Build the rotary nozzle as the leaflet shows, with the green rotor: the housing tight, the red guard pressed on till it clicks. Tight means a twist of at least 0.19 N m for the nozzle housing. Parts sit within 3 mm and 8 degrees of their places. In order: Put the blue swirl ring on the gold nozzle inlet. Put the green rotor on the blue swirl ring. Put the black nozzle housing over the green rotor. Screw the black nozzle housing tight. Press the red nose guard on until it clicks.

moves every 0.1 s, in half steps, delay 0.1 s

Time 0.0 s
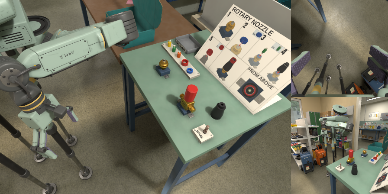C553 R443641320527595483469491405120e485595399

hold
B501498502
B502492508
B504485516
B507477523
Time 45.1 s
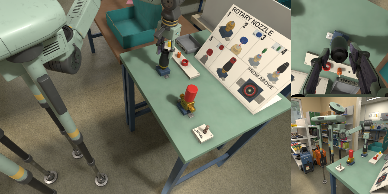C553 R529644429500600500420500560046e453594476

R500500500500384500500e501498499
R500500500499384499500e501504501
R500500500500384497500e499500501
R500500500501384499500e503510503
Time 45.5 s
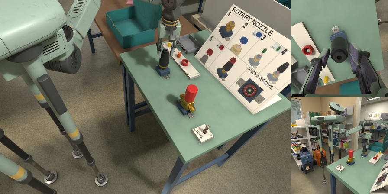C553 R529645429500600500402500481046e453594476

R500500500500384500500
R500500500499384499500e501504501
R500498500499384499500e497498500
R500500500499386499500e503510503
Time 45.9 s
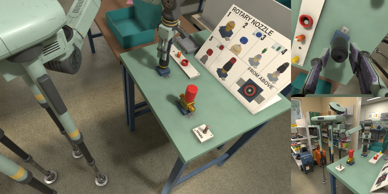C553 R529644429500600500457500410046e453594476

R501500501500384500500e499496499
R500500500500394500481e504506502
R500500500500432500500e505510503
R500502500500486500500
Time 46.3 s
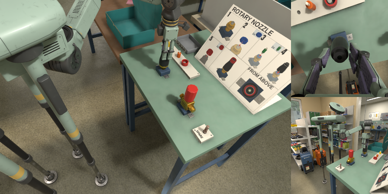C553 R529644429500600500525500403040e454596477

R500500500500544500500
R500500500500590500500
R500500500501612501500
R500500500501618501500e510524505
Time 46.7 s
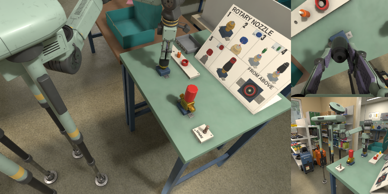C553 R530645429500600501474501403036e456601478

R500500500500616500500e504512502
R500500500500616500500e501508501
R500500500501618501500e500500500
R500500500501616501500
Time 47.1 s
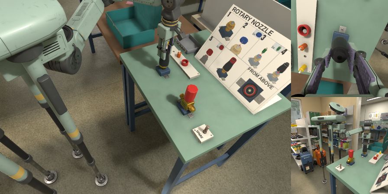C553 R530645429500600501411501454036e456603478

R500500500500616503500e499494499
R499500501500618503500
R499500501501618501500e496488498
R499500501501616501500e500498500
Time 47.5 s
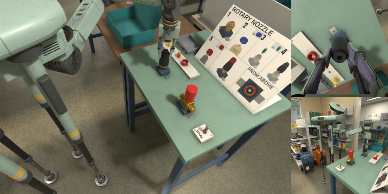C553 R530645429500600500406500535036e456603478

R499500501501616501500e499494499
R499500501501618501500e501500499
R499500501501618501500e503504500
R499500501503616503500e501498499
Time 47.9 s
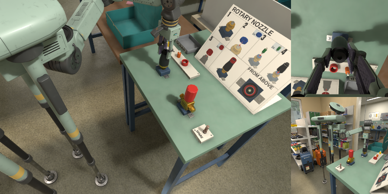C553 R530645429501600500463500593036e456603479

R499500501503618503500
R499500501501608501500
R500500503501568501500
R500500503501530501500
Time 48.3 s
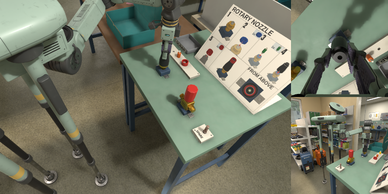C553 R529645429500600500530500596036e457606479

hold
hold
R500500500500500500500
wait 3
R500500503500496500510
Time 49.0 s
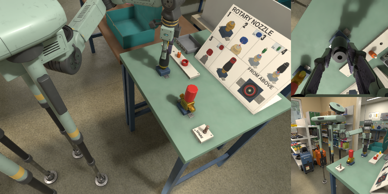C553 R529645429500600500536500593036e458607479

R500500503500486500500
R500500503500448500500
R500500500500410500500
R499500499501390499500
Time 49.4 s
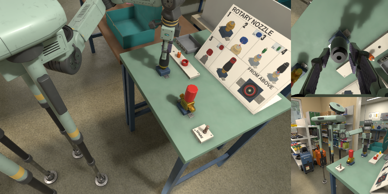C553 R529645429500600500512500599046e457604479

R500500500500386497500
R500500500499386499500
R500500500499384499500e484454488
R500500500499386499500e489470491
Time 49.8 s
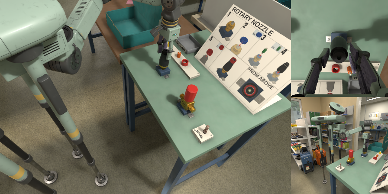C553 R529645429500600501444499583046e455598477

R500500500500386497500e495488497
R500500500499384499500e500502500
R500500500499386499500e500500500
R500500500499384499500e503510503
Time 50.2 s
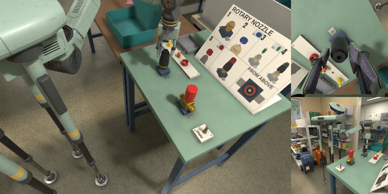C553 R529645429500600501401500515046e453594476

R500500500500384500500e500500500
R500500500500386500500e504506502
R500500500500384500500e499496499
R500500500499386499500e501504501
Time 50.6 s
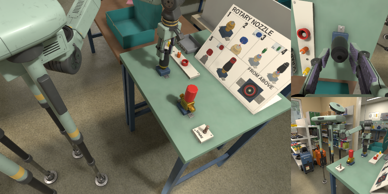C553 R529645429500600500429500429046e453595476

R500500500501386499500e499496499
R500500500501386499500e501504501
R500500500500384500500e499496499
R500500500499384499500e500504503
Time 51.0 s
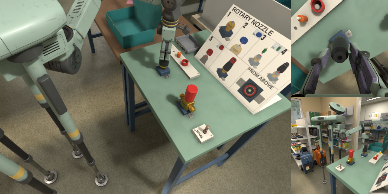C553 R529645429500600501503501400046e453595476

R500500500499392499481e497498500
R500500500500432500500
R500500500500486500500
R500500500500542500500
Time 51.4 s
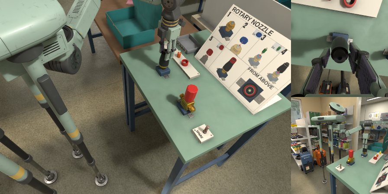C553 R530645429500600500560500420038e453594476

R500500500500586500500
R500500500501608501500
R500500500501612501500
R500500500501612501500
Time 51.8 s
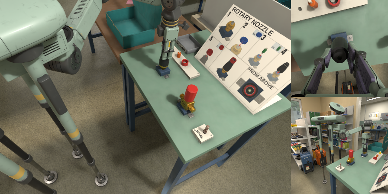C553 R530645429500600501504501400036e456601478

R499500501500612500500e505516503
R499500501499610501500e501506501
R499500501500612503500e497494500
R499500501501610501500e501500499
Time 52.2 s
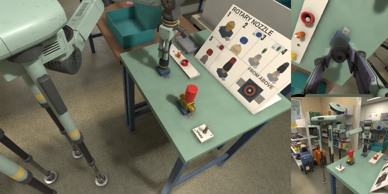C553 R530645429501600500431500427036e456603478

R499500501501610501500e499496499
R499500501501610501500e499494499
R499500501501610501500e500498500
R499500501501612501500e500498500
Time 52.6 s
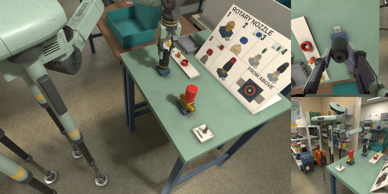C553 R530645429501600500400501499036e456603478

R499500501501606501500
R499502501501592501500e500494497
R499502501501572501500e496482496
R500502503501562501500
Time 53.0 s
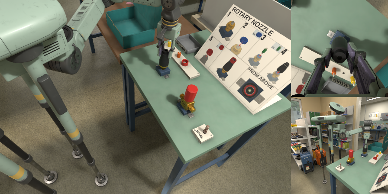C553 R530645429501600500423501564036e456602478

R500502503501560501500
R500502503501562501500e506510500
R499502501501560501500e497488497
R500500500500488500500e500500500
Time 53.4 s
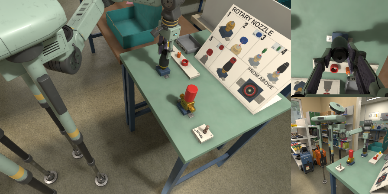C553 R529645429500600500457500590036e456603478

hold
hold
hold
hold
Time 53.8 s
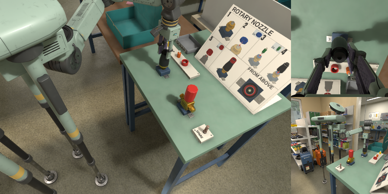C553 R529644429500600500448500586036e457604479

R501502501500504500500
R501502501500510500500
hold
hold
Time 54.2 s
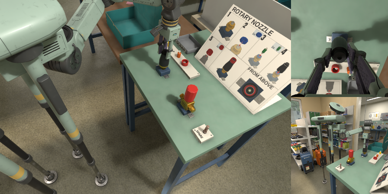C553 R529644429500600500451500587036e457604479

hold
R501502501500502500517
hold
hold
hold
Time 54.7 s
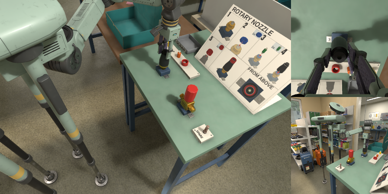C553 R530645429500600500452500588044e457604479

hold
hold
R500490500
R500474500
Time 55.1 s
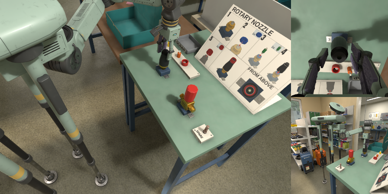C553 R529645429500600500452500588053e457604479

R504458502
R511452503500502500500
R528462510500504500497
R549486518500506500500
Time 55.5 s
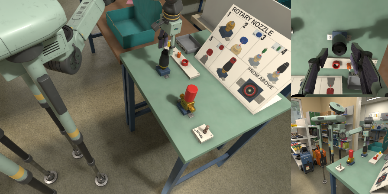C553 R531636430500600500453500588053e459600476

R566516526500508500500
R578538530500508500500
R580554530501508499500
R578566530501508499500
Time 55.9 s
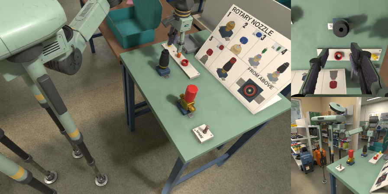C553 R545640435499600499458500591050e468604473

R564572526501508499500
R551578521500506497500
R535568515500504497500
R519552507
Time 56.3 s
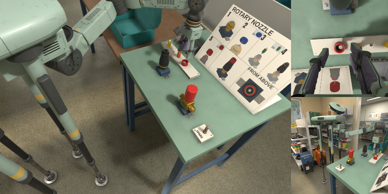C553 R557655440500600499462501593050e475612471

R507530502501502499500
hold
hold
hold
